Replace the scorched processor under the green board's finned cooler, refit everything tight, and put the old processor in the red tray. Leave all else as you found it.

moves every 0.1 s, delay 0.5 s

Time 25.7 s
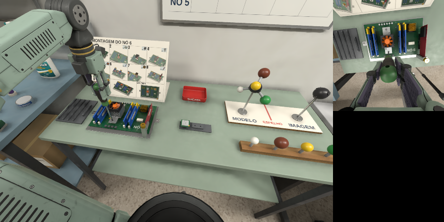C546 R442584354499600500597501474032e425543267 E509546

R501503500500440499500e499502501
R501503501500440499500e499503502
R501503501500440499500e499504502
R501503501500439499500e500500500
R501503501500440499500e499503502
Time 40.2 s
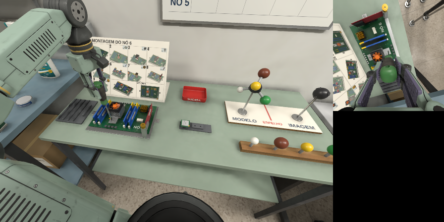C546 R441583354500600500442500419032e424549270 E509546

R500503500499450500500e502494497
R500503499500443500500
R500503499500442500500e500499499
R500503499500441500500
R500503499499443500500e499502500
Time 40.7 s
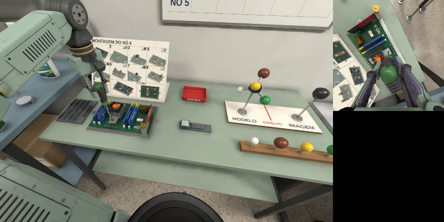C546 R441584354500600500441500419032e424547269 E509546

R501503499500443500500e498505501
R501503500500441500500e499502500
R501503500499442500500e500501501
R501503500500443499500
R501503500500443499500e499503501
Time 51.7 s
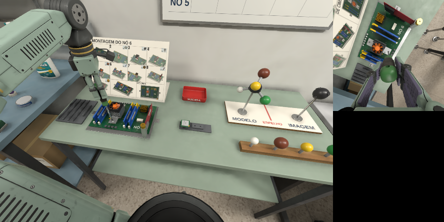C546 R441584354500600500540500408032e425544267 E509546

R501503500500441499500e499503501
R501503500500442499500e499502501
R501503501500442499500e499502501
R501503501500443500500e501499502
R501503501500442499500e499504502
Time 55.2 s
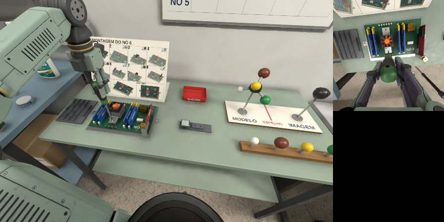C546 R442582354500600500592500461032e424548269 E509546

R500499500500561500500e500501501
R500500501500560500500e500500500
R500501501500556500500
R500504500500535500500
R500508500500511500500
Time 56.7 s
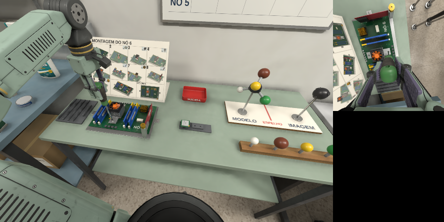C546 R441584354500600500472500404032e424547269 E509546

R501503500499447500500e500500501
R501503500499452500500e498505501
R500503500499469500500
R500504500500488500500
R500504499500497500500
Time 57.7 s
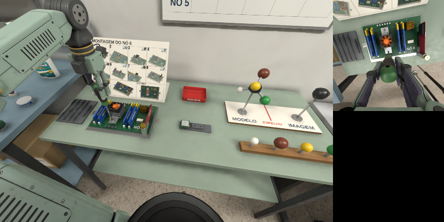C546 R442584354499600501594501466032e425544268 E509546

R501503501500447500500e500500501
R500503501500447500500e498504500
R500503501500446500500
R500503501500446500500e499502500
R500503501500446500500
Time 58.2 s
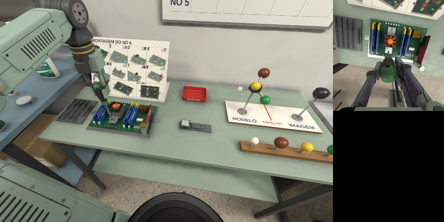C546 R442583354499600500600501507032e425544268 E509546

R500503502500447500500e499503501
R500503501500447500500e498506501
R499503501500446500500
R499503501501446500500e499502499
R499503501500446500500e499503499
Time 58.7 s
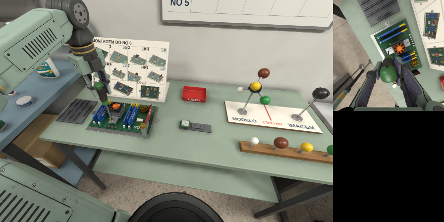C546 R442584354500600500550501586032e425544268 E509546

R499503501500451500500
R499503501500468500500
hold
hold
R500503500
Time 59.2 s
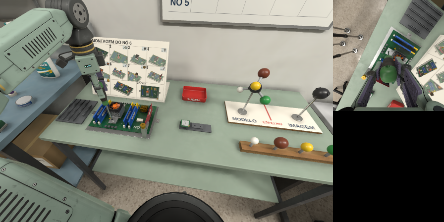C546 R442584355500600500456500590032e425544269 E509546

R500502500
R500497500e498504501
R500491500500503500500e498505503
R500485500500512500500
R500481500500522500500
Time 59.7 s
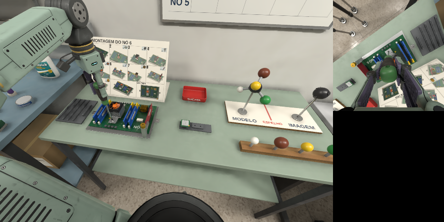C546 R442583355500600499427501568032e426542268 E509546

R501475500500536500500
R501470501500547500500
R501474503500552500500
R501482506500553500500
R502491509500553500500
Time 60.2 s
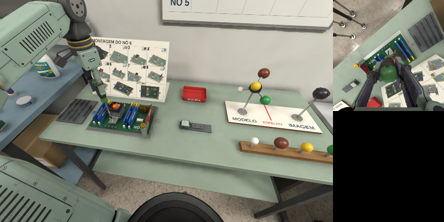C546 R442579355500600500435500576032e426543269 E509546

R503497510500553500500e504502512
R502500511500553500500e506495507
R502500512501553500500e506496509
R501500512501552500500e504504512
R501500512501553500500e504502511
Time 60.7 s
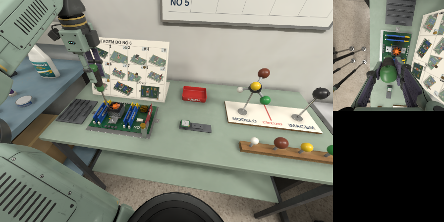C546 R442567356500600499519500598032e428543275 E509546

R501500511500552500500e506498509
R502500511500554500500e506500511
R502500512500553500500
R501500513501553500500e506500511
R501500513501553500500e507497509
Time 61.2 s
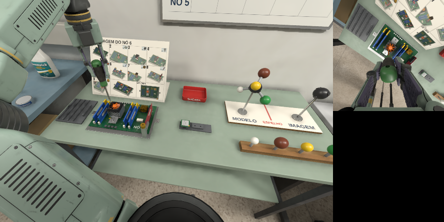C546 R443567363500600500592500539032e431543281 E509546

R501499512500552500500e508498511
R501500513500553500500e507503513
R502500513501552500500
R502500513501553500500
R502500512500553500500
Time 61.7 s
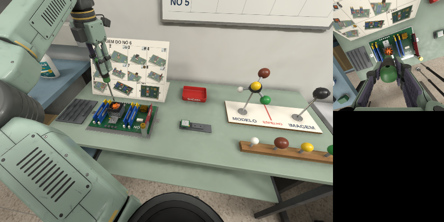C546 R444567369500600500582500443032e434543287 E509546

R502502512500553500500
R502505512500553500500e508499508
R501513509500553501500e503500503
R501519505501552500500
R500524502500548499500
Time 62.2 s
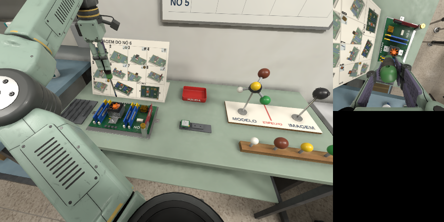C546 R445567376500600500498500400032e438544294 E509546

R500523501500542500500
R501518501500531500500
R501511500500518500500
R500505500500509500500
hold
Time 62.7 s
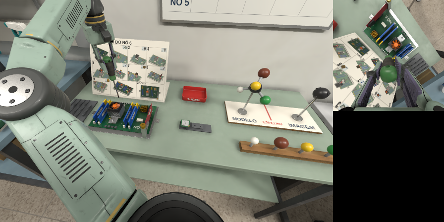C546 R446573381500600500416500446032e440546298 E509546

hold
hold
hold
R500505500
R500510499e496501494
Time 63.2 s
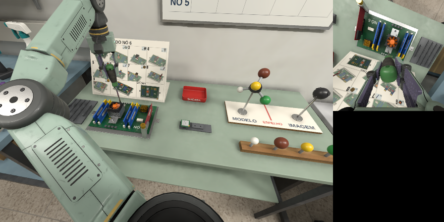C546 R446580381500600500401500484032e438551297 E509546

R500512499e496499494
R500510500500499500500e498498496
R500507500500491500500e499498497
R499504500500481500500
R499504500500466500500
R499504500500452500500
R499504499500445500500
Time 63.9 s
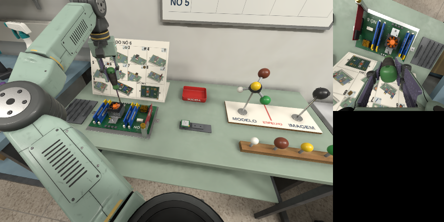C546 R446584381500600500401500484032e436552296 E509546

R499504499500444500500
R500504500499444500500
R500504500499444500500
R500503499500444500500
R500503499500444500500
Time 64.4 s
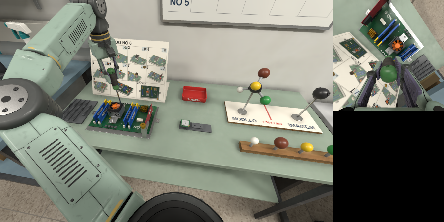C546 R446584381500600500427500432032e436550295 E509546

R500503500499444500500
R501503500499445500500e501498500
R501503499500444500500
R501503499500444500500
R500503500499445499500
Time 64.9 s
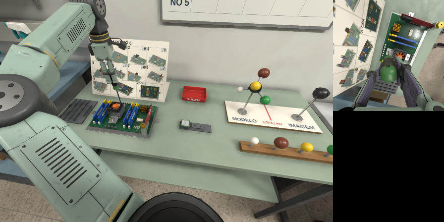C546 R446585380500600501522501403032e436547293 E509546

R501503500499444499500
R501503500499445500500
R501503500499444500500
R501503501499443499500e503496500
R501503501500445499500e501499502
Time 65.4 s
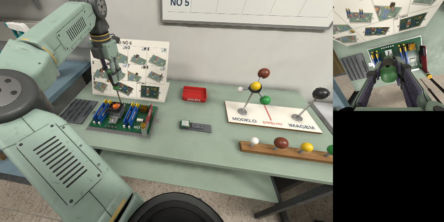C546 R446585380500600501595501470032e437544292 E509546

R501503501500445499500e498505502
R500503501500445499500
R500503501500444499500e500500501
R500503501500444500500e499504502
R500503501499445500500
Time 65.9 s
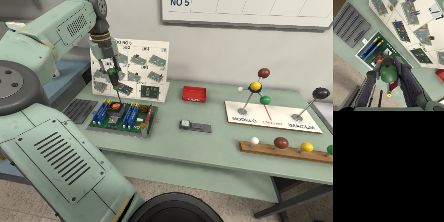C546 R447585381500600500574500567032e439540292 E509546

R500503501500444500500
R500503501500444500500
R499503501500447500500
R499503501499468500500
hold
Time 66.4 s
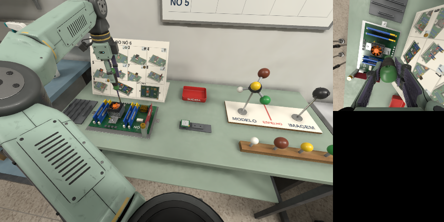C546 R447584381500600500481500598032e439540292 E509546

R500503500500498500500
hold
hold
R500498501499519500500
R501493501499540500500
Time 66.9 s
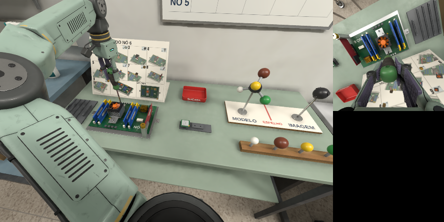C546 R446584381500600500416500554032e441537292 E509546

R501492500500552500500
R501496499501557500500
R501500499500560500500
R501501499500559500500
R501500499500561500500
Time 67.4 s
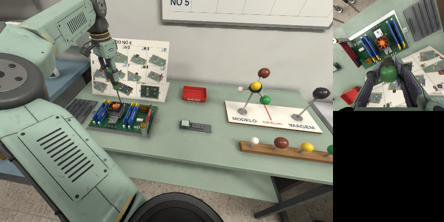C546 R446584381500600500427500569032e441537292 E509546

R499500499500559500500
R500500499500559500500
R500501499500559500500
R499500499500560500500
R499500499500561500500
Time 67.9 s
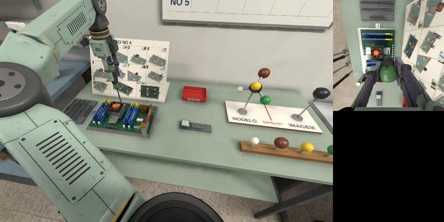C546 R447582381500600500526500596032e439541293 E509546

R499500500500560500500
R499500500500560500500
R499500500500559500500
R499501500500560500500
R499500500500559500500
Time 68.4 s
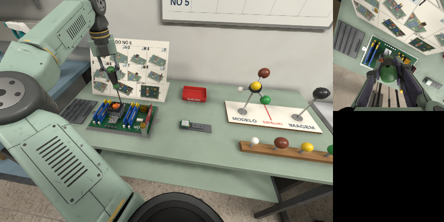C546 R447582380500600500598500519032e437545294 E509546

R500500501500559500500
R499500501500561500500
R499501501500560500500e501497500
R500500501500559500500
R500500500500555500500
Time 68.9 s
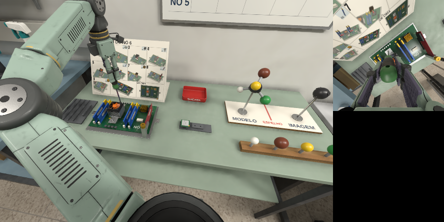C546 R446583380500600500560500420032e436549295 E509546

R500505501500535500500
R500508500
R500505500500494500500
R500503499500481500500
R500503500499464500500
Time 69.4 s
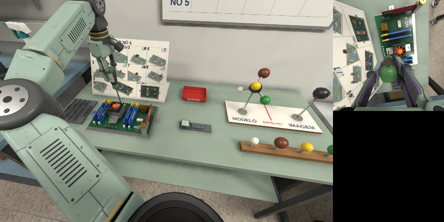C546 R446583381500600500455500411032e437550295 E509546

R500503499499450500500
R500503499500443500500
R500503499500442500500
R500503499499441500500
R501503500499442500500
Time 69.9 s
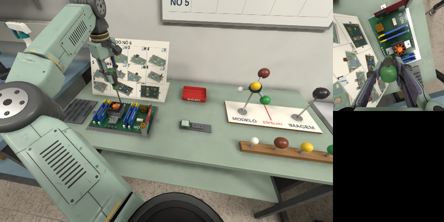C546 R446584381500600501453500412032e436551295 E509546

R501503500499442500500
R501503499499442500500
R501503499500442500500
R501503500500442500500
R501503501499442499500
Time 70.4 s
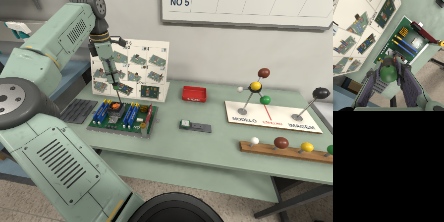C546 R446584380500600501552501415032e436549294 E509546

R501503501499441499500
R502503501500443500500e502495500
R502503501500442500500
R501503501500441499500
R500503501500442499500
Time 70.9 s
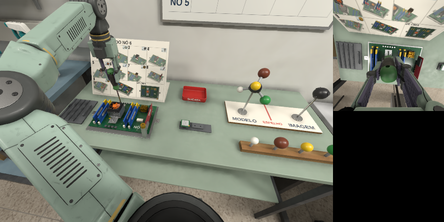C546 R446584380500600501600500504032e437545293 E509546

R500503502500442499500
R500503502500442500500e502498501
R500503502500441500500e498505502
R500503501500442500500
R499503501500443500500e500500498
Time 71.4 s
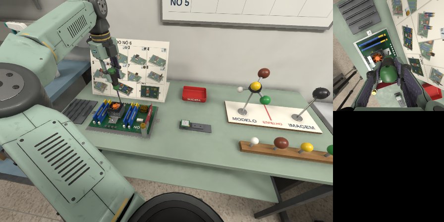C546 R447584381500600500545500589032e439541292 E509546

R499503501500445500500
R499503501500464500500
hold
hold
R500503500500499500500
